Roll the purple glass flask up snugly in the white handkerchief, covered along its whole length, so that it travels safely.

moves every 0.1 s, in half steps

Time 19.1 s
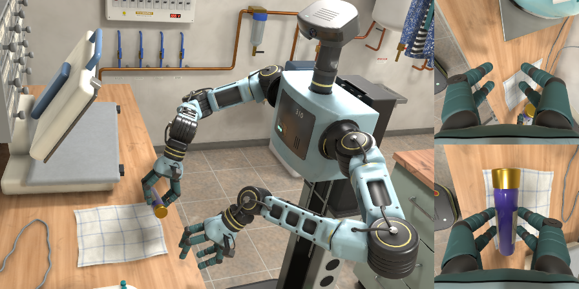C530 R477686482473591470409465476030t519477630i519523631m481523631r481477631e500649574 L507689436444583495419444484044t519530631i519470631m481470631r481530631e599632395

R489510479535500518500 L517480519503468454500
R491512485529500516500 L515480515502474462500
R495508492 L511484511
hold
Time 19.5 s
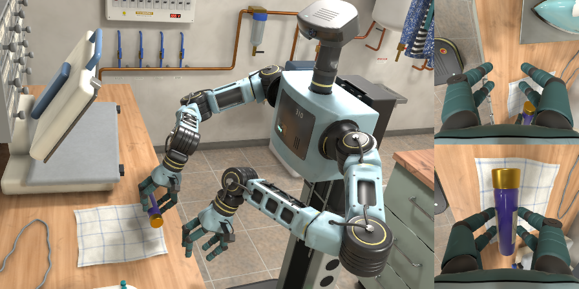C530 R475688480465593486412463470030t519477630i519523631m481523631r481477631e500646563 L509686439465593489412464471044t519530631i519470631m481470631r481530631e588633396

L504496504500496496500
R502498502
hold
hold
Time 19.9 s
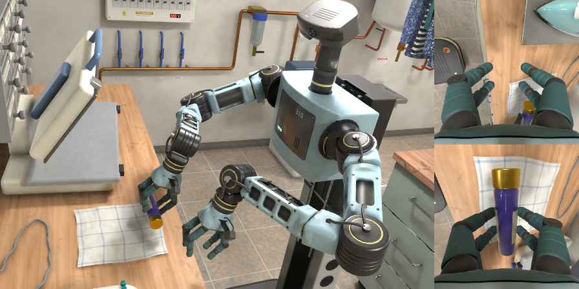C530 R475688479465593487413462470030t519477630i519523631m481523631r481477631e500646562 L510686439467594489411465469044t519530631i519470631m481470631r481530631e587633396

R480514501497500508500e498498504
R456530501493502518500t500513496i500476490m500476490
R432548500492502529500
R422556501490502533500
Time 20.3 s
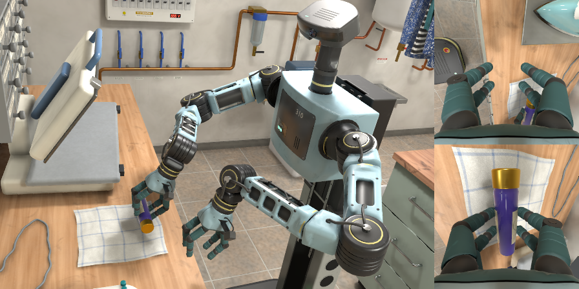C530 R467694479456588485416453472030t519477630i519523631m481523631r481477631e500647563 L510686439467594489411465469044t519530631i519470631m481470631r481530631e587633396

R422556501488502533500
R430552501490502529500
R450546501491500521500
R470540502495500512500
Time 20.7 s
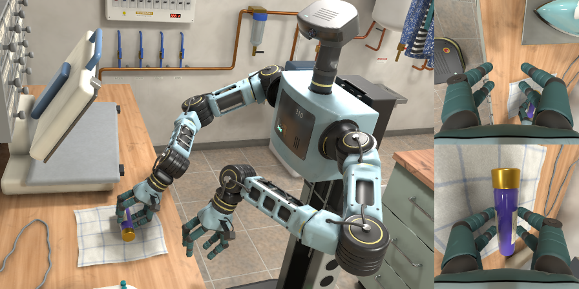C530 R456702479443580482424440475030t519477630i519523631m481523631r481477631e501650564 L510686439467594489411465469044t519530631i519470631m481470631r481530631e587633396

R492536505
R508528505498500504500
R529518510
R547508517t500516495i500476491m500476491r500525491e501506520
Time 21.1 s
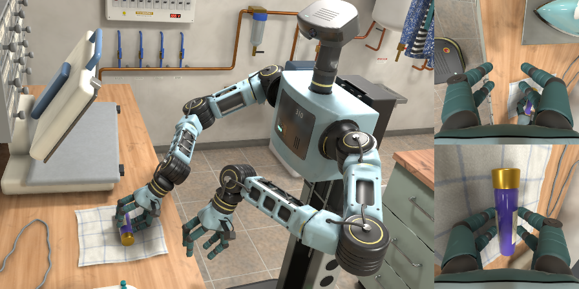C530 R457706479441579481425438476030t519477630i519523631m481523631r481478630e503652564 L510686439467594489411465469044t519530631i519470631m481470631r481530631e587633396

R560506522
R564506524
R564506522
R564504524
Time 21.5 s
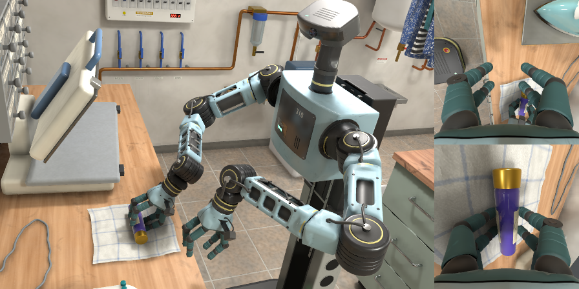C530 R467706482441578481426438476030t519479630i519524631m481525631r481479630e503654569 L510686439467594489411465469044t519530631i519470631m481470631r481530631e587633396

R566504522
R564504524500500498500
R553504519503500492500
R539504515505500484500
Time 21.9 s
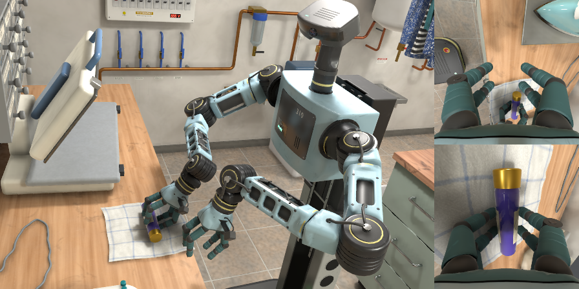C530 R476706485443580481424439475030t519479630i519524631m481525631r481479630e504656572 L510686439467594489411465469044t519530631i519470631m481470631r481530631e587633396

R521504509510500473500e494490494
R508504505512500463500
R500504504515500457500
R500504502513500455500
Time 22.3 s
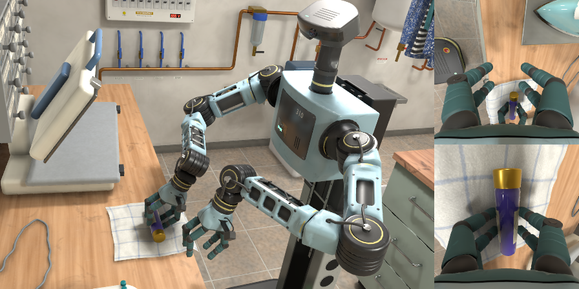C530 R478707486459590487414457472030t519479630i519524631m481525631r481479630e503654570 L510686439467594489411465469044t519530631i519470631m481470631r481530631e587633396

R500502502511500461500
R500504502510500467500
hold
hold
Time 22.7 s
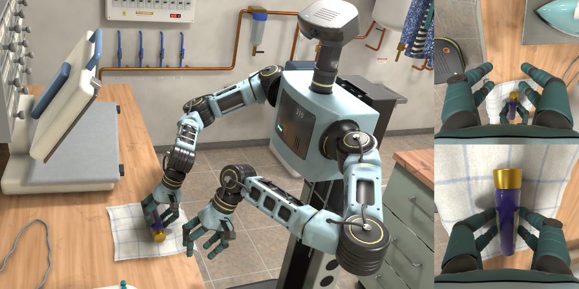C530 R478707486474596491409473470030t519479630i519524631m481525631r481479630e502652567 L510686439467594489411465469044t519530631i519470631m481470631r481530631e587633396

hold
hold
hold
R502504504t500507498i500486496m500486496r500512496 L499504514498500506500
R502502504t500501500i500501500m500501500r500501500 L498508528495500512500
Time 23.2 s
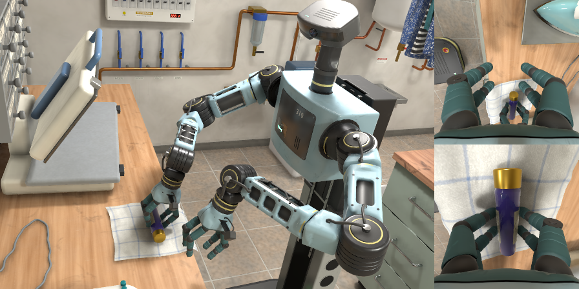C530 R478707486475596491408473470031t519478630i519525631m481525631r481478630e502652566 L510686439466593488412464469044t519530631i519470631m481470631r481530631e587633397

R502500504t500498500i500502500m500502500r500498500 L497514544493500518500
R502496504t500496500i500503500m500504500r500496500 L497518552491500523500
R506482504t500493500i500504499m500504499r500493500 L498520560492502525500
R511464507498500504500t500493501i500503500m500503500r500493501 L498522564490502527500
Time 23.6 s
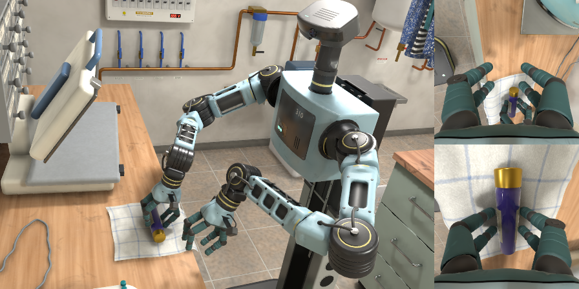C530 R478706486475596492408474470040t519473630i519529631m481529631r481474631e502652567 L509689447455588484417452471044t519530631i519470631m481470631r481530631e584637398

R519448517495500512500t500496501i500502500 L496522568490502529500
R524440532493500520500t500498501r500498500 L499524570490502531500
R528452554490500531500r500499500e492488569 L501526570490500533500
R531466572488500537500 L505530570490500533500
